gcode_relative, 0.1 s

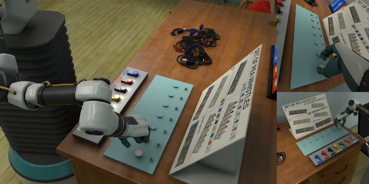R 526 -474 60, 4 6 -100, 79 61 7, 28, tips 15 25 125, 24 68 125, 6 68 126, -10 40 66, -22 39 59. Camera 570 -971 701, -5 75 -66, 100 7 0

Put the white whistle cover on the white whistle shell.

G91 G1 X3.9 Y-4.4 Z-4.0 A-0.1 B0.0 C-2.0 S28.4
